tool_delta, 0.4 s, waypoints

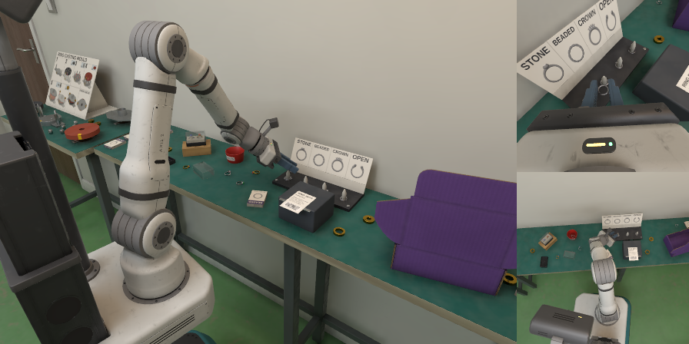R 92 560 1001, 78 62 5, 7 0 -100, 20. Base. Camera 1442, -2 50 87, 100 3 0

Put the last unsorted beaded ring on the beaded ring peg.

R501501513499501501497 B500500500
